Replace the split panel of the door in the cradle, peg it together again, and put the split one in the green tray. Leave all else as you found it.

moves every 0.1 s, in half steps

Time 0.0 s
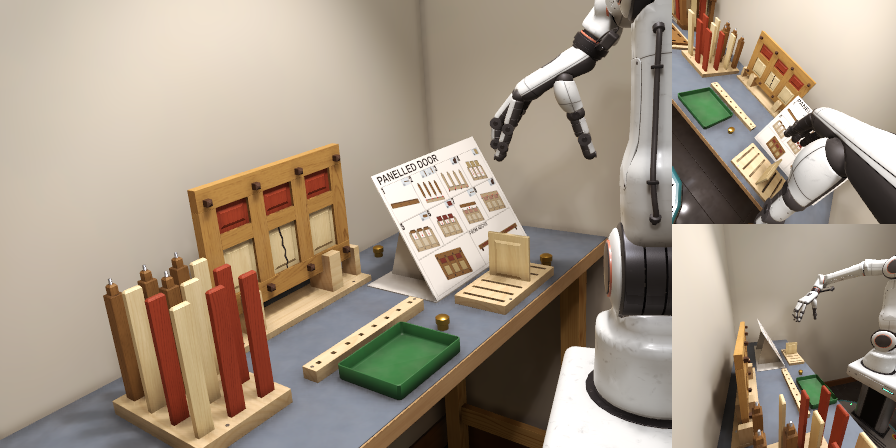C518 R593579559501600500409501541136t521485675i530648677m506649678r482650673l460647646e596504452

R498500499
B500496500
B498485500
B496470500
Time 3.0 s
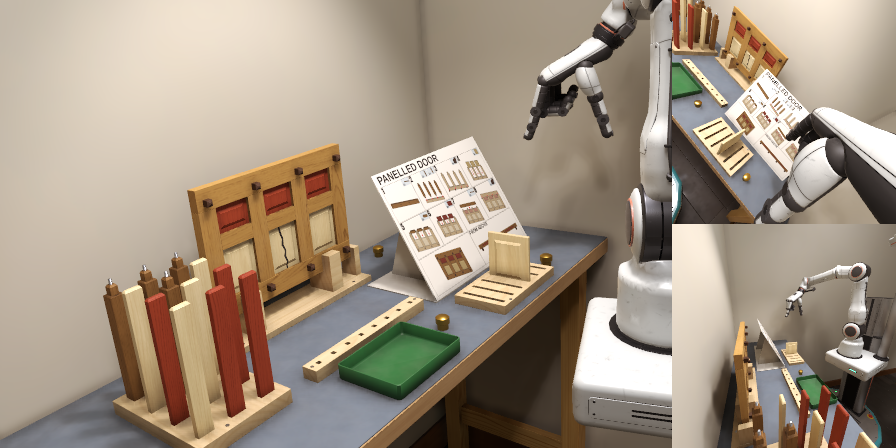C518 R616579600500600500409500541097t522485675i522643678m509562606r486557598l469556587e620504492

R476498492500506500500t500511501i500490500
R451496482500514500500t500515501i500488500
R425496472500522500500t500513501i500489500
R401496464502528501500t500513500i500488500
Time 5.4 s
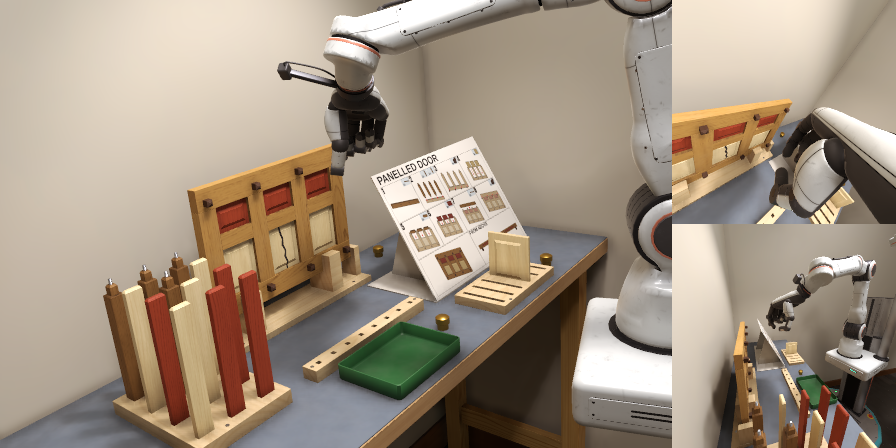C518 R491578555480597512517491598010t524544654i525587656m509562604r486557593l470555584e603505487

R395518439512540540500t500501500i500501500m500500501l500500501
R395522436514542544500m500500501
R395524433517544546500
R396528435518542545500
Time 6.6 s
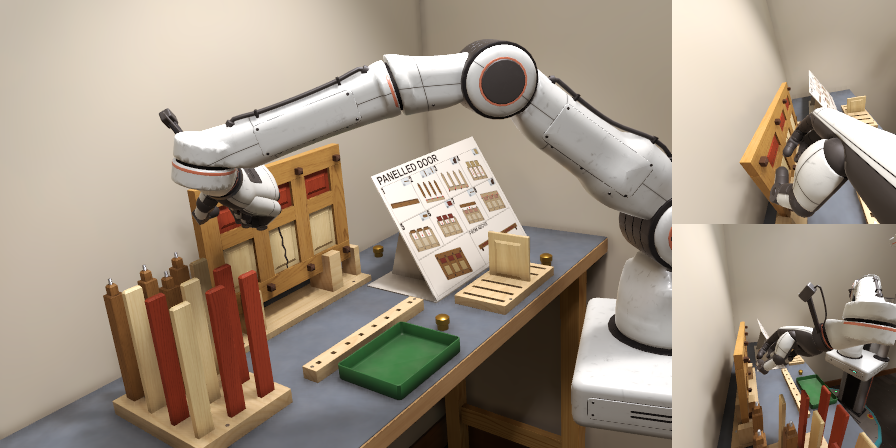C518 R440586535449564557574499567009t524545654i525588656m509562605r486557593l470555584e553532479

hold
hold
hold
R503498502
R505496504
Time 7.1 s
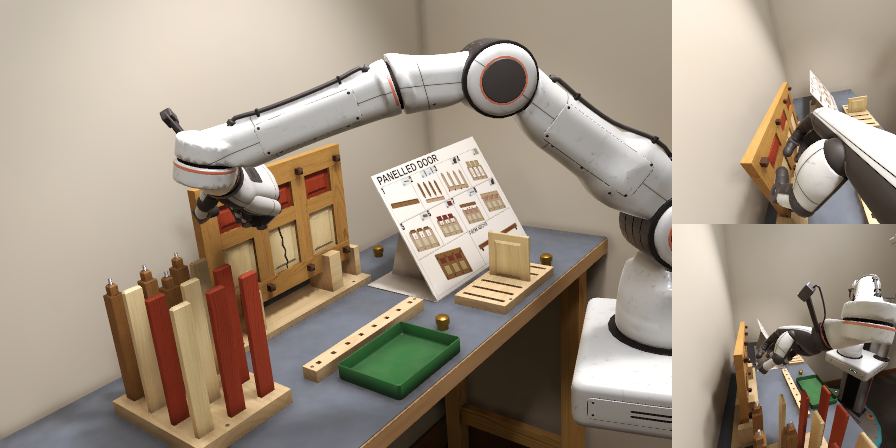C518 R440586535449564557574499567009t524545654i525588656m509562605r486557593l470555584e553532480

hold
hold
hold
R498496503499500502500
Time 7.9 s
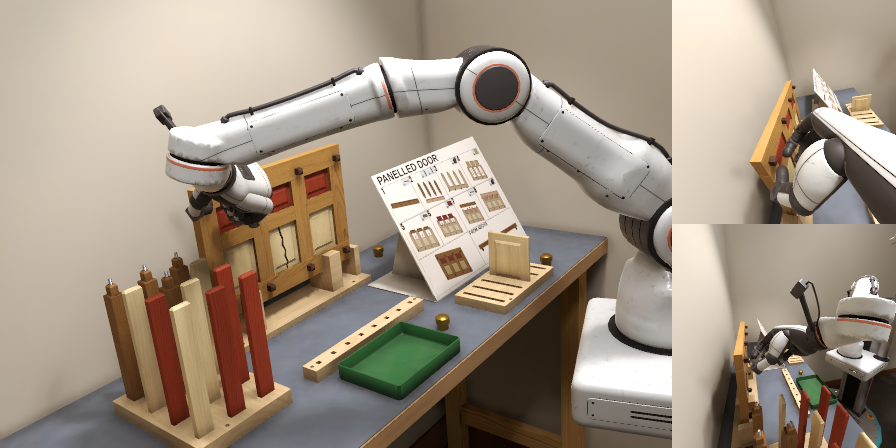C518 R436586537447564556573501568007t524546654i525587656m509562605r486557593l470555584e551534480

R485496513t500501500i500500501m500500501l500500501
R490496513t500501500i500498500m500500499l500500499
R495498509m500500501l500500501
R499498504t500504500i500495500l501500500
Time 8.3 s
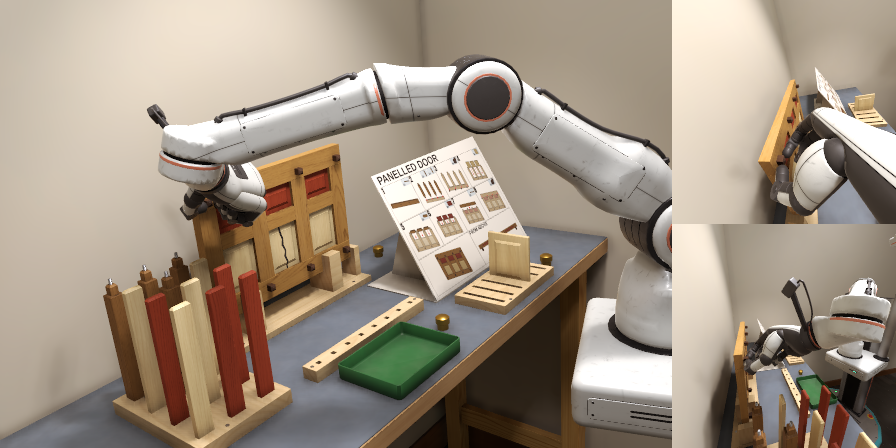C518 R433586539447564556573501568005t524547654i525585656m509561605r486557593l470555585e548537481

Ri500495500
Rt500504500i501495500
Rt500503501i500498500
Rt500500499i500498498m500500499
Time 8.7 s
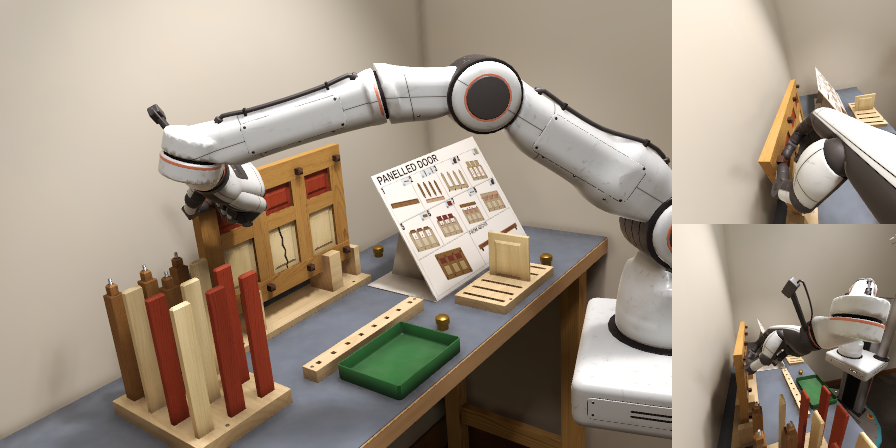C518 R433585539447564556573501568000t524551655i526582657m509561605r486557593l470555584e548537481

Rt501503498i501495497m500500496r499500496l500500497
Rt501505496i501493496m500499495l500500496
Rm500500495r500500496l501500496
R508498496t500507497i501493497m500500495r500500496l501501496
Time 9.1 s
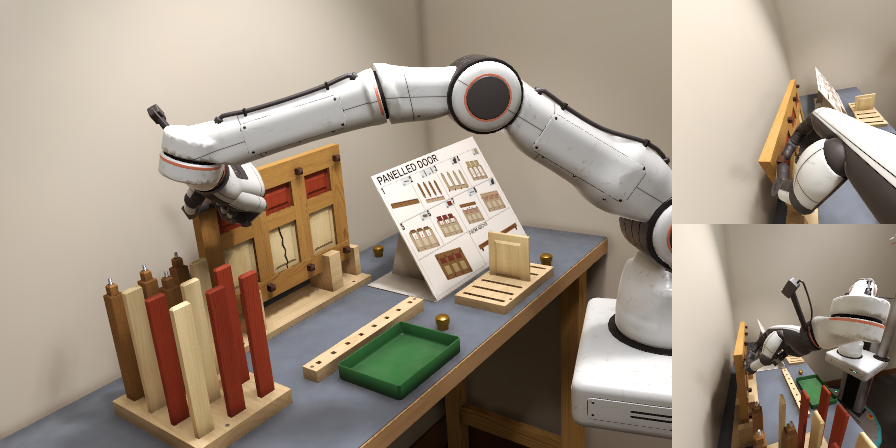C518 R433586539447564556573501568000t525551653i526581656m509561600r486557589l470556580e548537481

R511496493t501505498i501495498m500500497l501501498
R509496495t500501500i500498500m500500501r500500501l500500501
Rt500499500i500501500m500500503
Rt500498500i500501500l500499502
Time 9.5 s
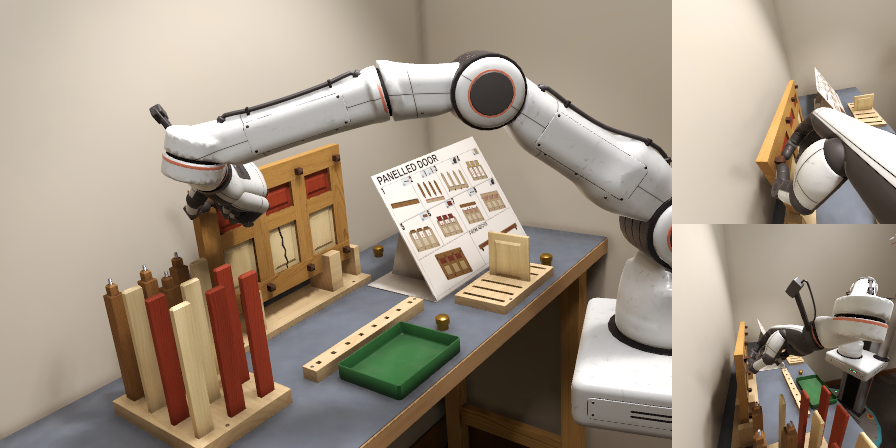C518 R434585538447564556573501569000t524550654i526582657m509561600r486557589l470556580e549536481

Ri500502499
Rt500498499i500502499m500500501
Rt500499500
Ri499502500m500500501r500500501l500500501
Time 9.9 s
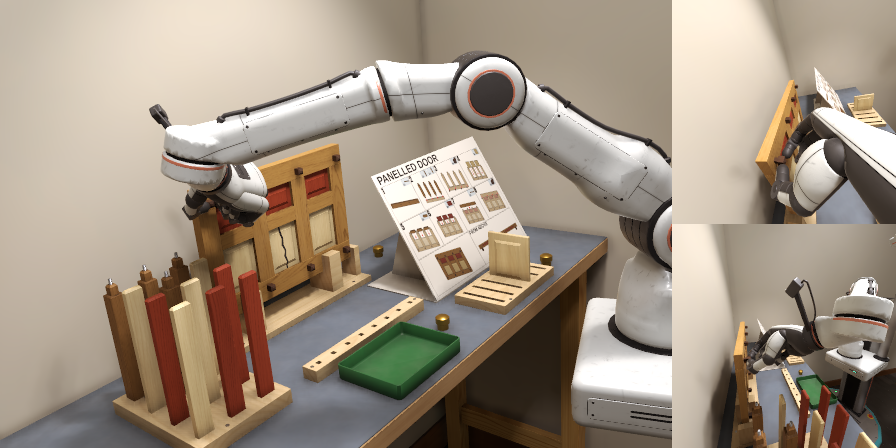C518 R434585538447564556573501568003t524548654i526584656m509561601r486557590l470555581e549536481

Rm500500503r500500503l500500502
R499498504i500502501l500500503
R497498508t500503501i500498501m499501504r500500503l501500503
R498498506t500505501i500496501
Ri500495500
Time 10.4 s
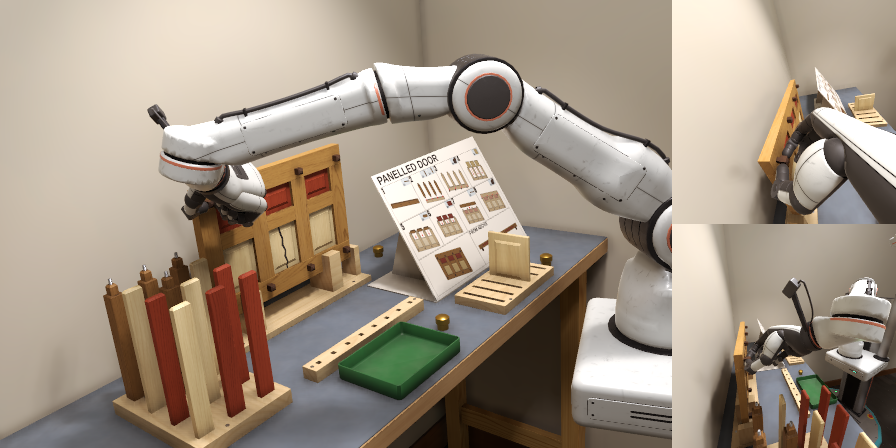C518 R433586539447564556573501568001t524550655i525584657m509562605r486557593l470555585e548537481

Rt500504500i501494500
Rt500500499i500497498m500500499
Rt501503497i501495496m500500496r500501497l500501497
Rt501506496i501493495m500500495r500500496l501500496
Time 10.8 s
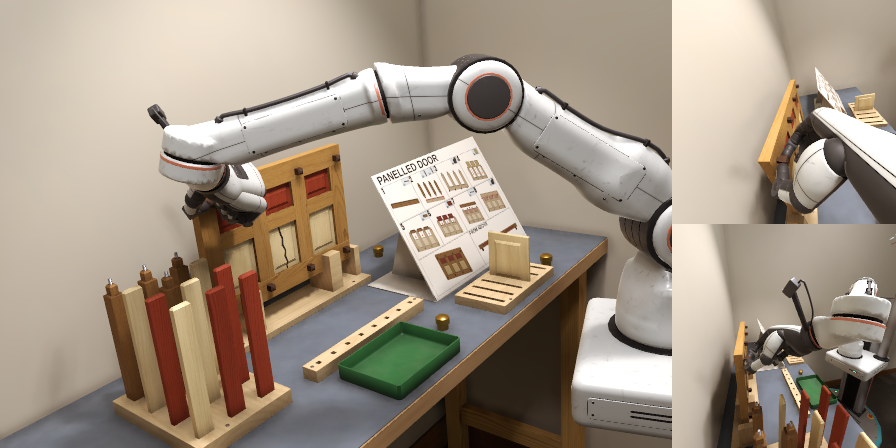C518 R433585539447564556573501568000t525551654i526581656m509562603r486557592l470556583e548537481

Ri501494497m500500495r500500496l501501496
Rt500507497m500500495r500500496l501501496
R508498496m500500496r500500496l501501496
R515498491m500500496r499500496
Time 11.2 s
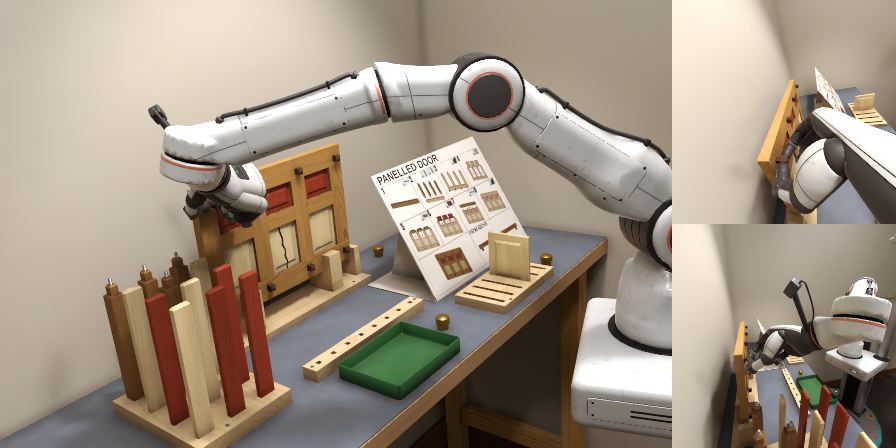C518 R434586538447564556573501568000t524552654i526581656m509562597r487557587l471557578e549537481

R525496484m500500496r499501496l500501497
R534498476501498498500t501506498m500500496r500501496l500500497
R541504474501494493500m500500496r500501496l500501497
R545514474501488483500m500501496r500501497l500501497
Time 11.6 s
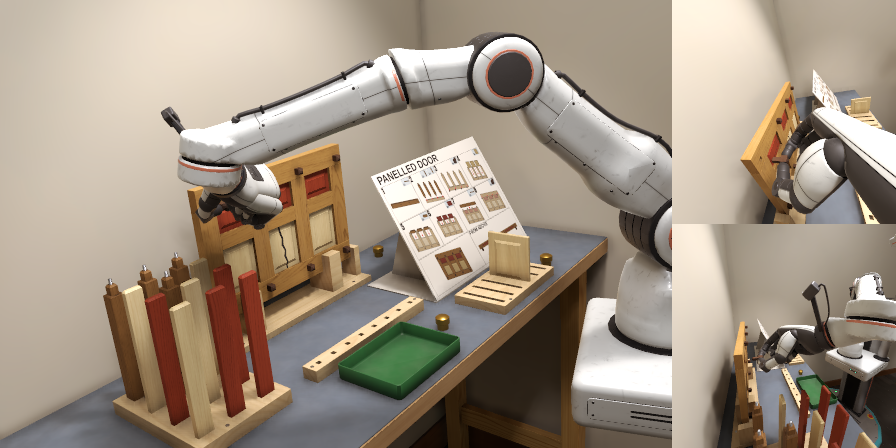C518 R441586533447566554570498571000t524552654i526581656m509562592r486558582l470558574e555530479

R548530481503478467500
R551544484504468452500i501494497m500502498r499502499l500501498
R554556483504462442500
R554558483504458437500
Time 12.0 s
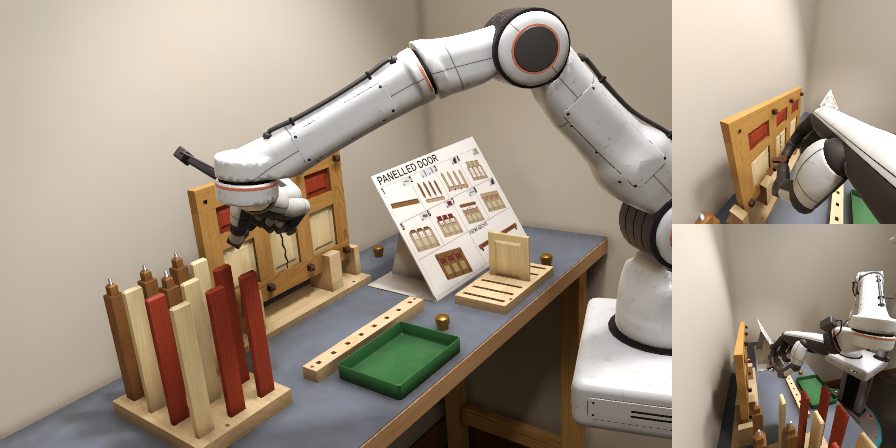C518 R451596529459579546550477584000t525552654i526581656m509564589r486559580l469559572e563523478

R552562485503456434500r500502499
R551562487504456437500
R552564485506456437500
R552564482506456437500
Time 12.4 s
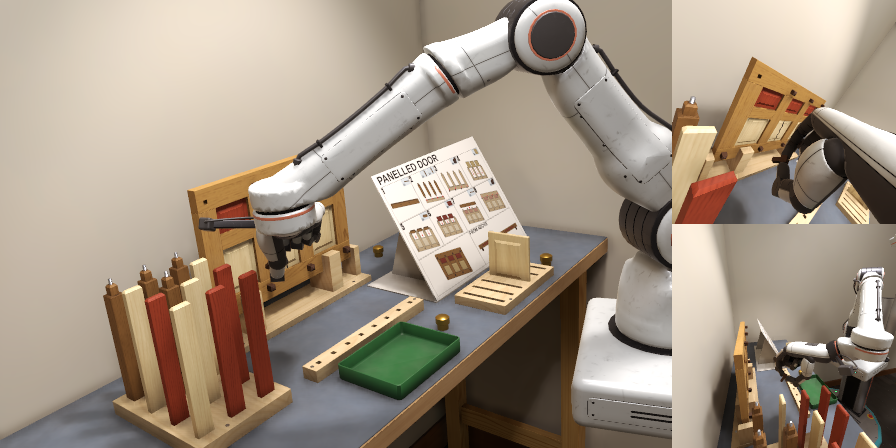C518 R463611525487591540503460591000t525552654i526581656m509564589r486561580l469559572e568519478

R550566481504456437500
R552568482504456437500
R552566482504456437500
R552568479504454437500
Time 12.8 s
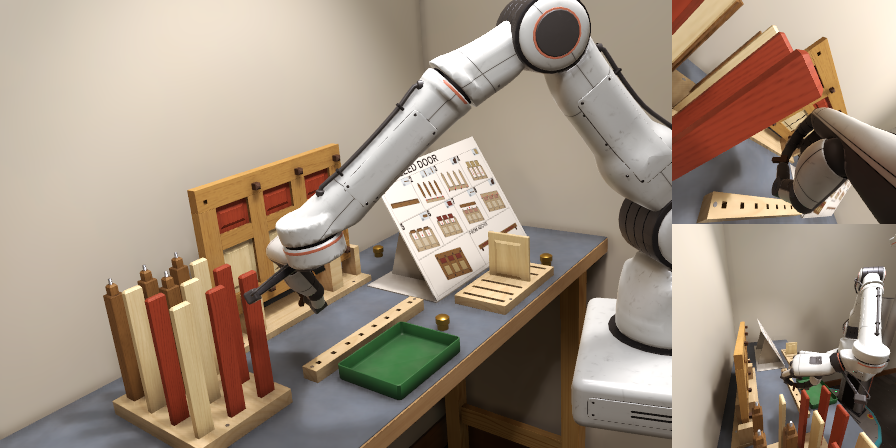C518 R476626521518588545454467583000t525552654i526581656m509564589r486561580l469559572e569519477

R548566481503460444500
R542566485502466451500
R527558491501478470500
R514548495498490486500
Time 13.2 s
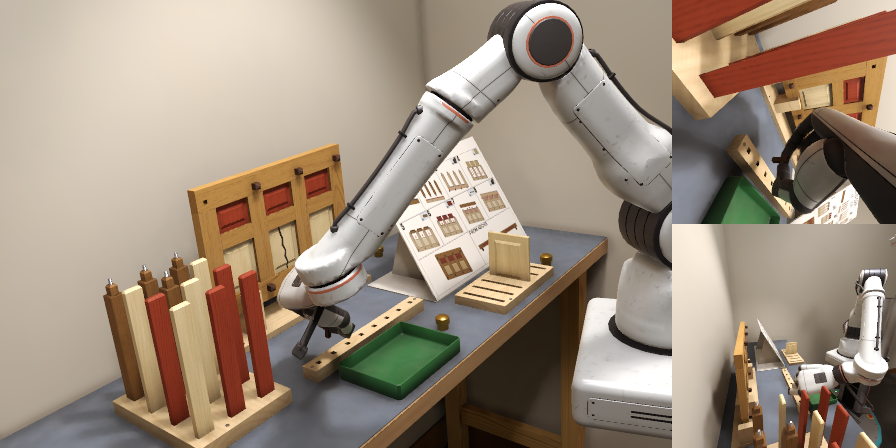C518 R485641518536576554426488566000t525552654i526581656m509564589r486561580l469559572e566521475

R507534498498496496500
R503520500
hold
R503500502
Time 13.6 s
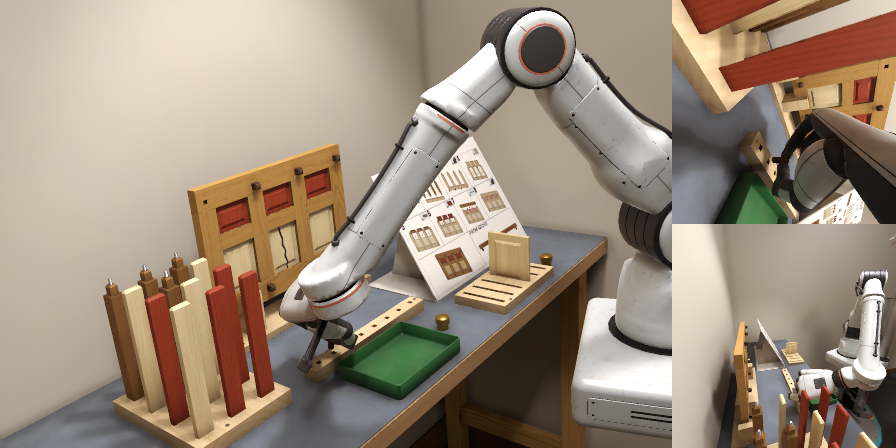C518 R486645518536576554425489565000t525552654i526581656m509564589r486561580l469559572e563523475

hold
hold
R502498501500500500500
R502500501501500498500
R503502502501502496500
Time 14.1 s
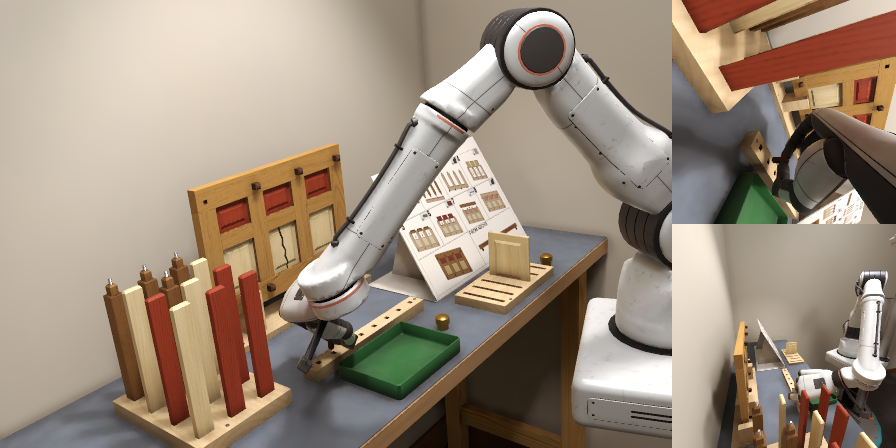C518 R486646518537576554425490565000t525552654i526581656m509564589r486561580l469559572e563523475

R505506504501502496500
R504508505501500496500
R503510502
R503510502501500498500
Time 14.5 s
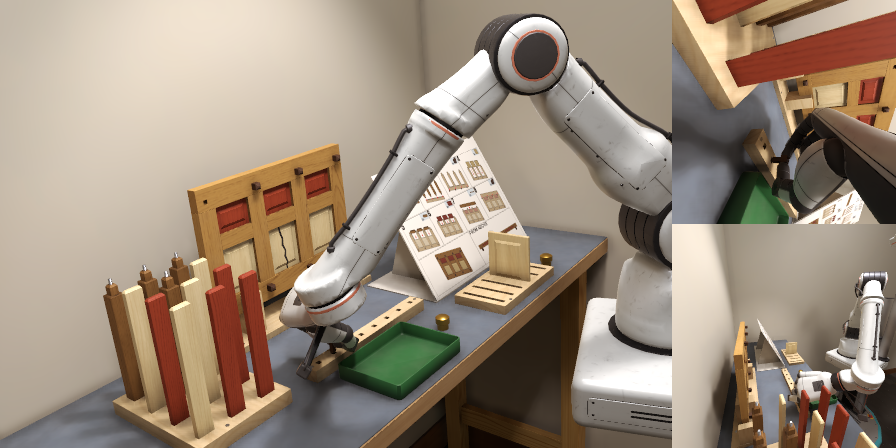C518 R486648518539574554425491565000t525552654i526581656m509564589r486561580l469559572e561525475

R504506501
R502504501
hold
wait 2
R503500500
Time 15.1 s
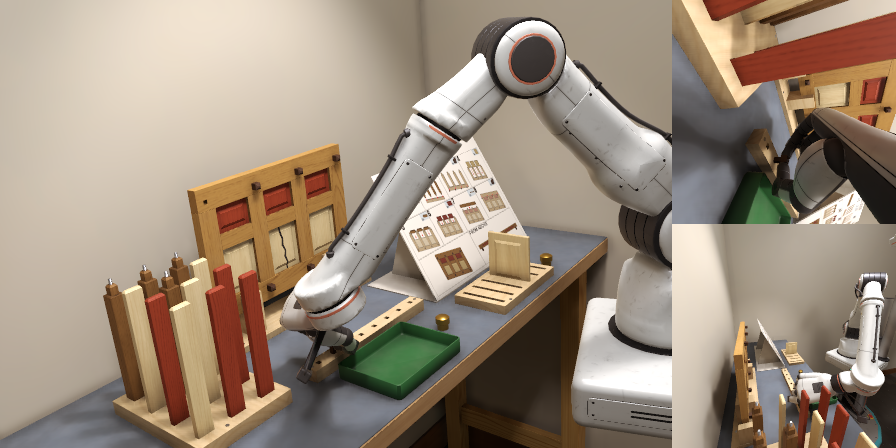C518 R486649518539574555425491566000t525552654i526581656m509564589r486561580l469559572e560526475

R503504500
R504506501
R503504502t501505498i501495498
Rt500502499i500498499
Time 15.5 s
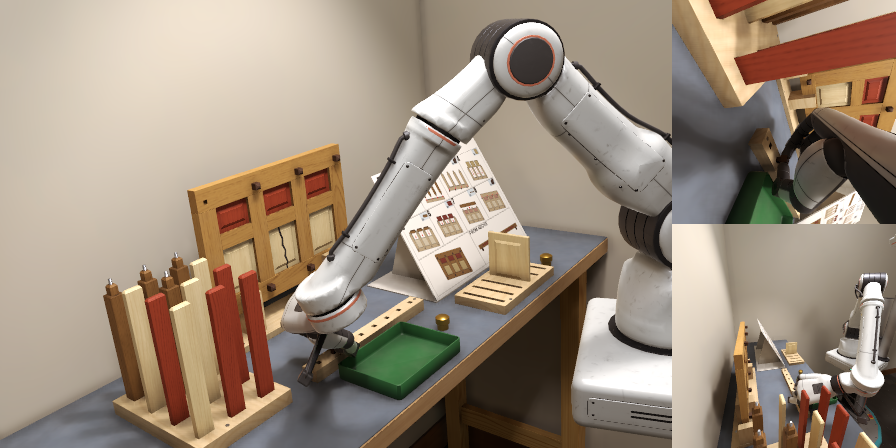C518 R486650518539574555425491566000t525552654i526581656m509564589r486561580l469559572e559526475

Rt500499500i500501500
Ri500501500
Rt500498500i500502500
Rt500497500i500502500
hold
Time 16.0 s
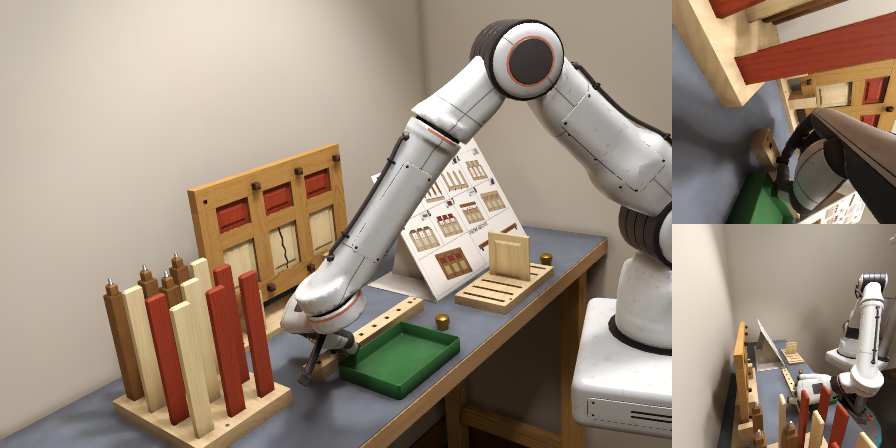C518 R486650518539574555425491566003t524550654i526584656m509564589r486561580l469559572e559526475

Ri500501500m500499503r500499502l500499502
R503496500t500498500i499502500m500498509r500496505l500498505
R503478500t500497501i499504500m500497511r500497509l501497508
R503456502499502502500m500499510r500499506l501499506
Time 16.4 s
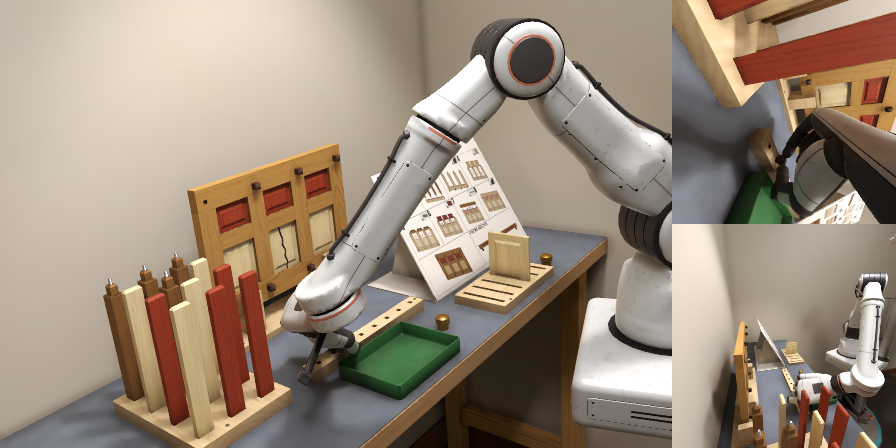C518 R486648518539574555425491565006t524547654i525587657m509562597r486557585l469557577e560526475

R500428510498512516500m500500507r500500503l501499503
R497408520497522533500t500499500m500500503r500500503l500500502
R495400529496534550500m500501503l500500502
R495402536496542560500r500500503l501500502
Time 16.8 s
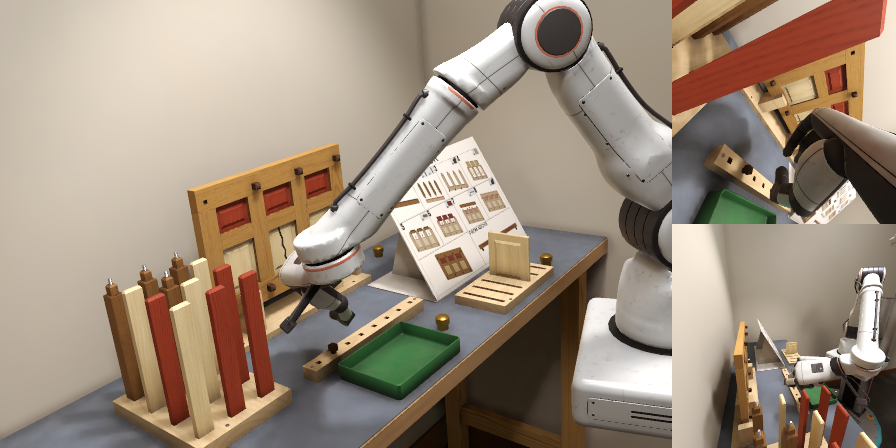C518 R485631522529583548440477576009t524545655i525589657m509561603r486558590l469556581e571518478

R492402539497548566500r500500503l501500502
R491404541497550569500r500500503l501500502
R487410543497550569500l500500502
R484416546497548569500
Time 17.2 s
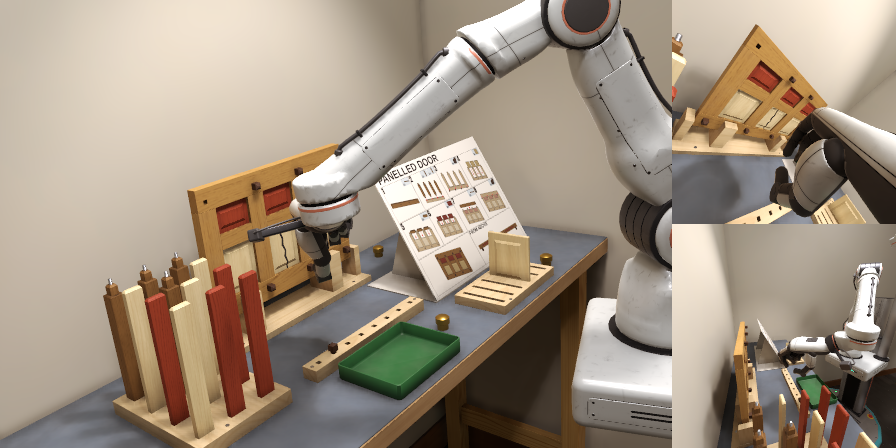C518 R480611530498592539488461591010t524545655i525589657m509562605r486558593l470556584e580512481

R478428548497548566500
R472432552498550567500
R467440555498548567500
R466446557498548567500
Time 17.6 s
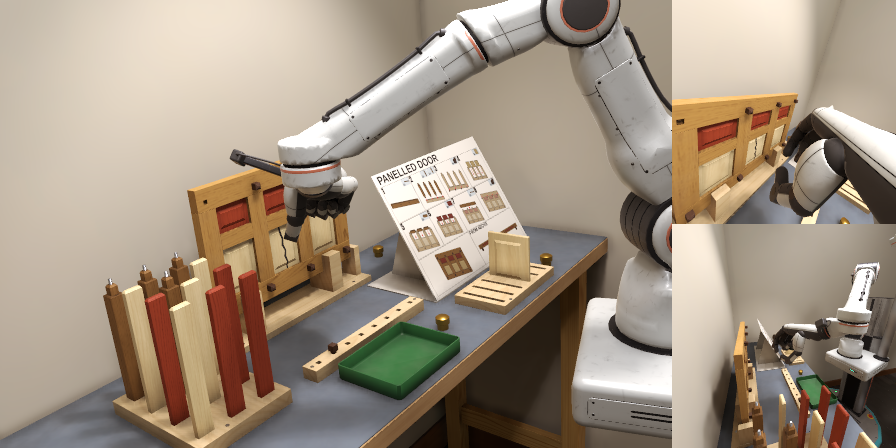C518 R473596541467584543539470587010t524545655i525589657m509562605r486558594l469556584e580512483

R462452559497546566500
R460458555498542562500
R459468549498530544500
R461478540500518526500
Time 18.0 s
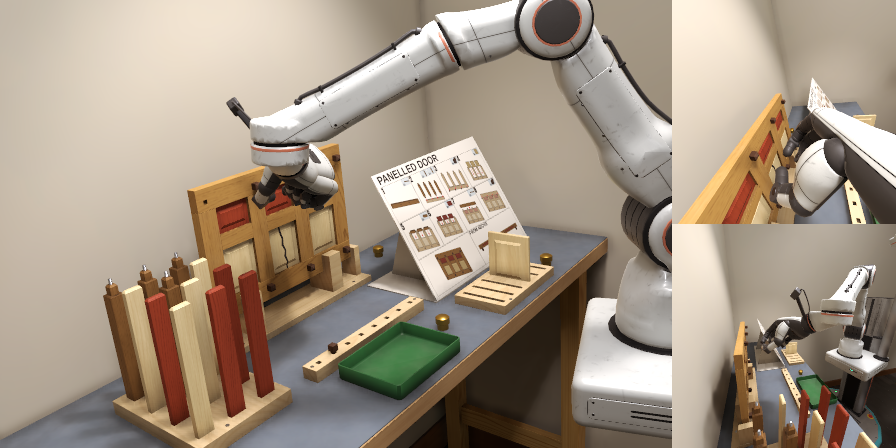C518 R464587552450568554570495572010t524545655i525589657m509562605r486558594l469556584e572516486

R472490529501506511500
R482496519
R495498509
R500498503
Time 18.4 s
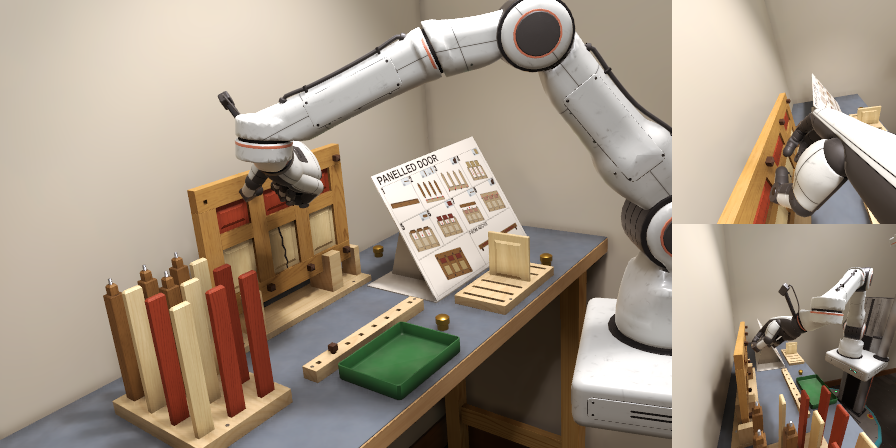C518 R457585558447564556573500568010t524545655i525589657m509562605r486558594l469556584e568519488

hold
R503498500500500500500
hold
R500498503t500502500i500497500
R495498506t500502499i500497499r500500499
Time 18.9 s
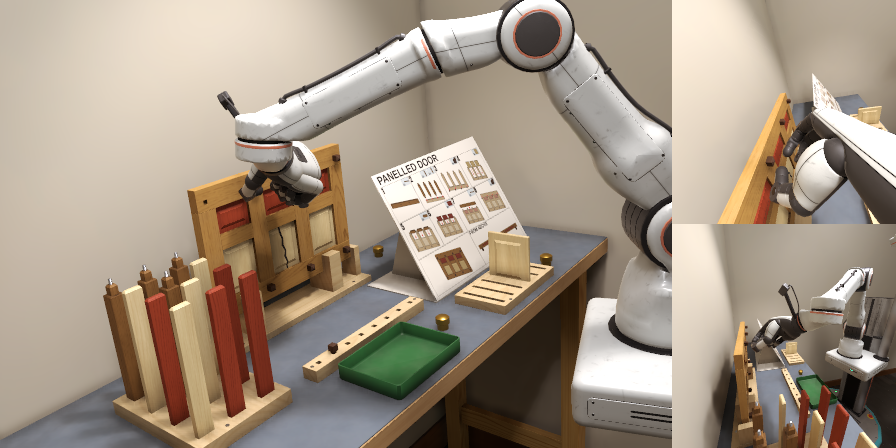C518 R457585558447564556573500568008t524546655i525588657m509562605r486558594l469556584e568519488

R489500511498498499500t500502500i500498500r500499500
R486500515t500502499i500498499
R486498515t500500501i500499500r500500501
R490498510t500500499i500498499r500501500
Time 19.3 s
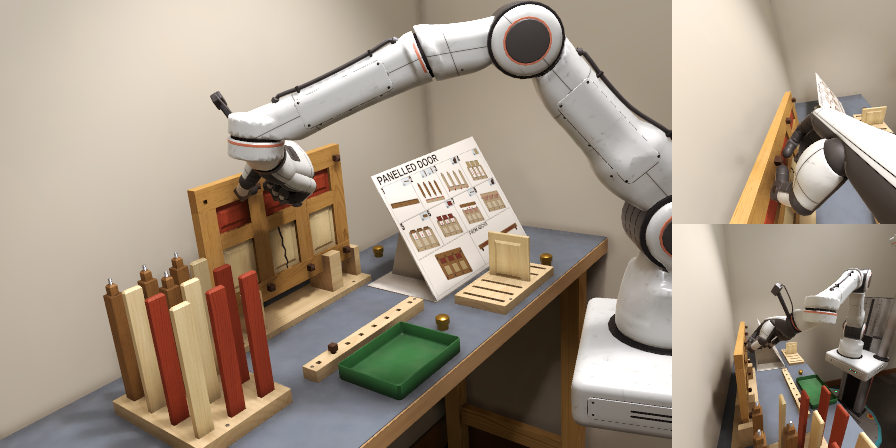C518 R454585561448565555573500569006t524547654i525586656m509562605r486557594l469556584e565521489

R494498508t500501500i500498500
R499498504t500504500i501495500
hold
Rt500504500i501495500r500499500
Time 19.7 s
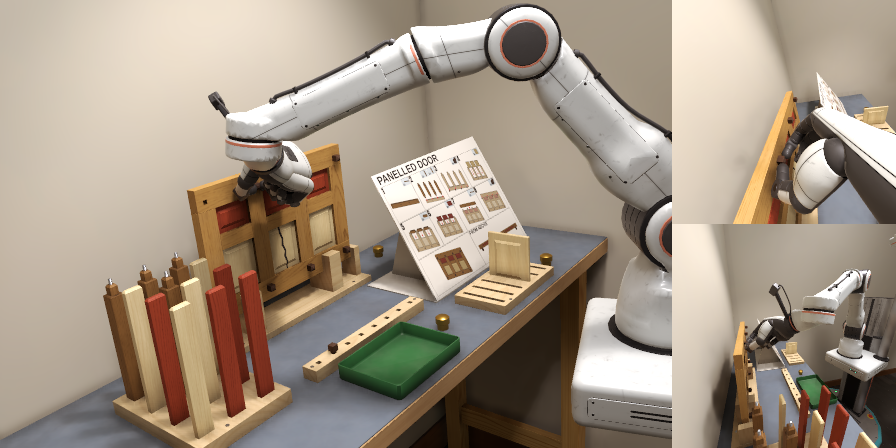C518 R453585562448565555573500569001t524550654i526583657m509562605r486558594l469556584e564522489

Rt500498500i499500500
Rt500501499i500498499m500500499r500500499
Rt501504498i501495497m500500495r500500496l501500496
Rt501507497i501493496
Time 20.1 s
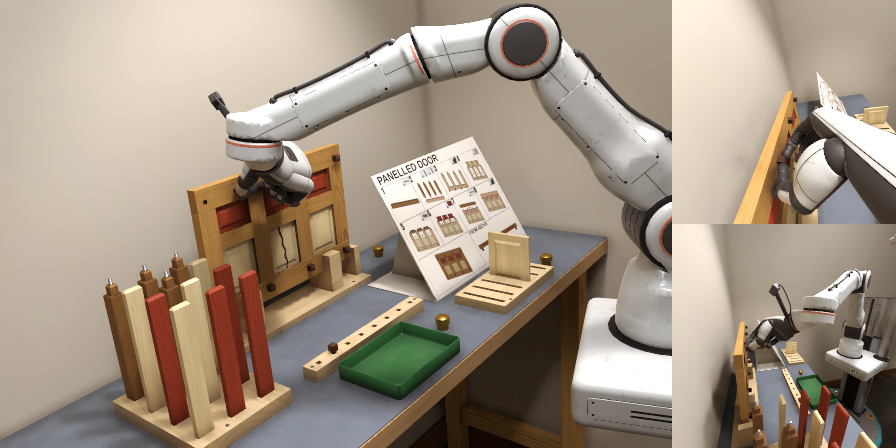C518 R453585562447565555573500569000t525551654i526581656m509562602r486557591l470556582e565522489

R503498500i501494497m500500495r500500496l501501496
R505498496t501506498i501494498m500500496r500500496l501501496
R511498493t501504498i501495498l501500498
Rt500501499i500498499m500500501r500500501l500499501
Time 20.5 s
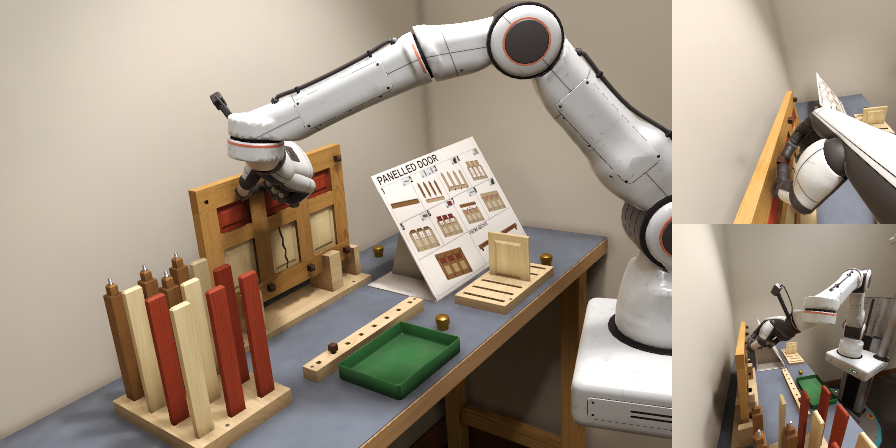C518 R454585561447564555573500569000t525551654i526581656m509562597r486557587l470557578e565521489

Rt500499500i500501500m500500503r500500503
R503498500t500499500l500500502
Rt500498500i500502500
Ri500502499
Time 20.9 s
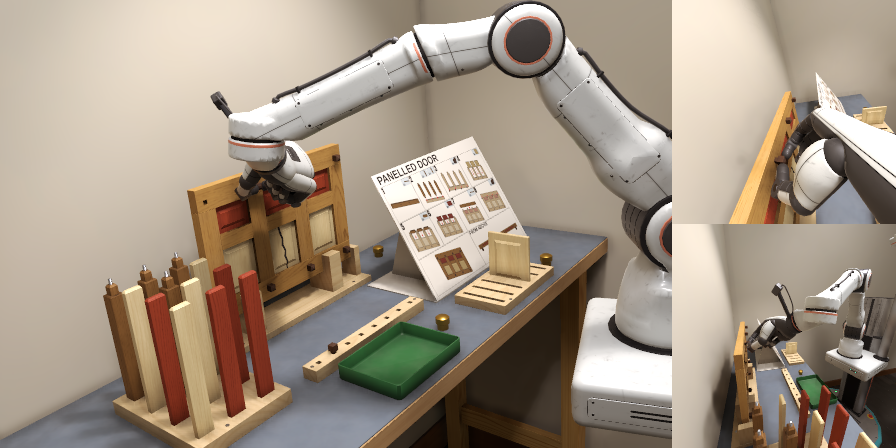C518 R454585561447565555573500569002t524549654i526583656m509562600r487557590l470556581e566521489

hold
Ri499502500m500500501r500500501l500500501
R502498501m500500503r500500503l500500502
R499498504t500499501l500500503
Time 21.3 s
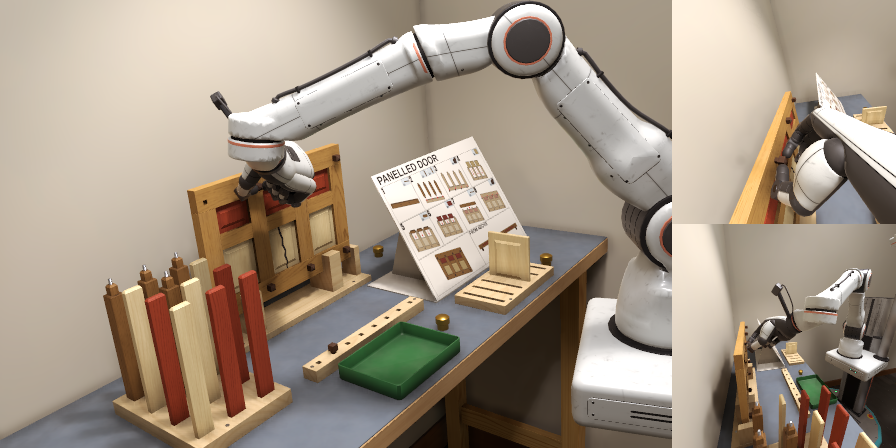C518 R454585561447565555573500569004t524548654i525585656m509562602r487557592l470556582e565521489

R497498508t500503501i500498501m499500504r499500503l500499503
Rt500505501i500496501
R502498501i501495500
Rt500504500i501494500m500500501
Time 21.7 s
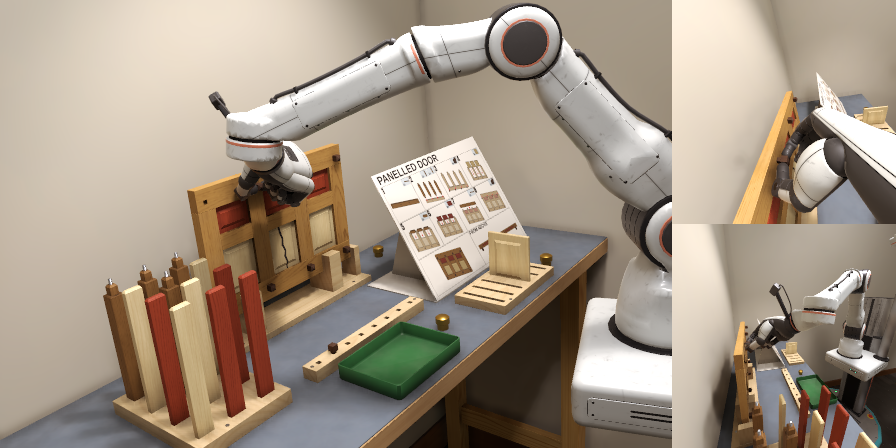C518 R453585561447565555573500569000t524552655i526583657m509562605r486557594l469555585e565522489

Rt500500499i500497499
Rt501503497i501496497m500500497r500501497l501501497
Rt501506496i501493495m500500495r500500496l501501496
Rr500500496
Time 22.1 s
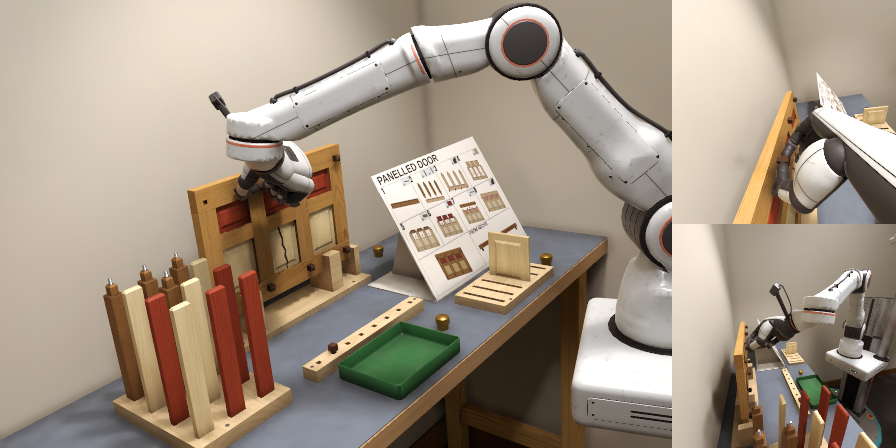C518 R453585561447565555573500569000t525552654i526581656m509562601r486557591l470556581e565522489

Rt500507497m500500495r500500496l501501496
R508498496m500500496r500500496
R515498491m500500496r500501496l501501497
R525498481m500500496r500501496l500501497
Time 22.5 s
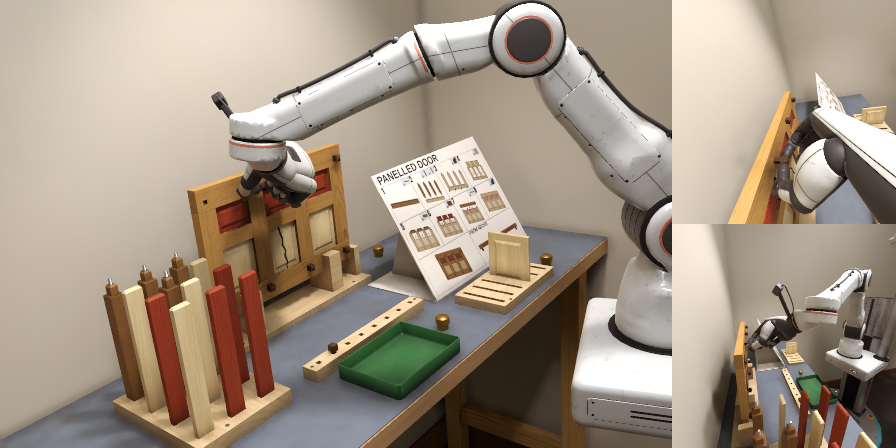C518 R455585560447564555573500569000t524552654i526581656m509562596r486557586l470557577e566521489

R532498475501500498500m500500496r500501496l500501497
R538504471501496493500m500500496r500501496l500501497
R538516471501488483500m500501496r500501497l500501497
R539530470503478467500
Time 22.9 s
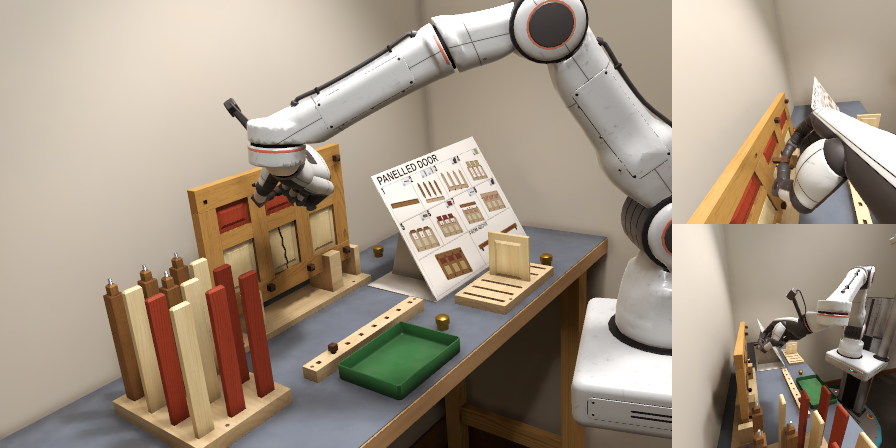C518 R462588553450569553567493574000t524552654i526581656m509563591r486558581l469559573e572517487

R539544470504468452500m500502498r499502498l500501498
R537554468503460444500
R537560468504456437500
R537560465505456435500m500500499r500502499
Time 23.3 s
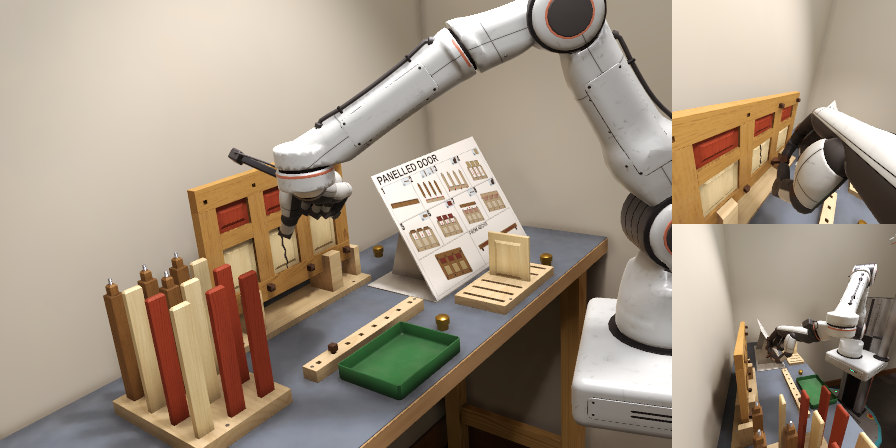C518 R471601546470585543533467589000t524552654i526581656m509564589r486560580l469560572e577514485

R535562464505456435500
R534564466504456437500
R535566464504454437500
R535566461504454437500
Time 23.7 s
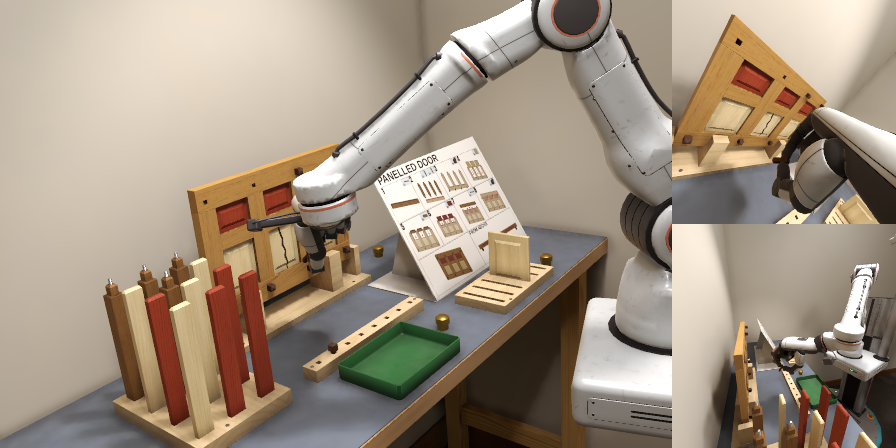C518 R480616537499591541483460590000t524552654i526581656m509564589r486561579l469560572e578513483

R535566461505454435500
R534568463504456437500
R535568461504456440500
R533566465503460444500
